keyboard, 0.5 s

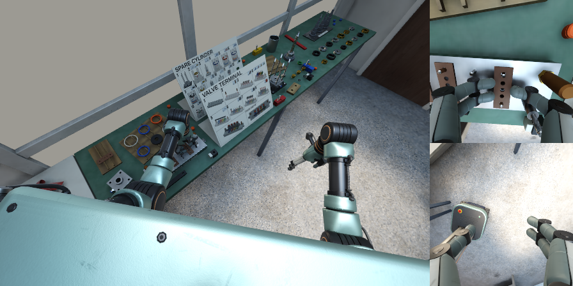R 364 665 282, 0 100 0, 98 0 19, 88, tips 0 -53 146, 12 52 147, -12 52 147. L -139 755 411, -1 100 -2, 75 2 66, 22, tips 0 22 129, 12 -17 131, -12 -17 130. Base. Camera 788, 0 86 51, 100 0 0

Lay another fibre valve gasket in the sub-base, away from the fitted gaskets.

L> a1 f2 x15
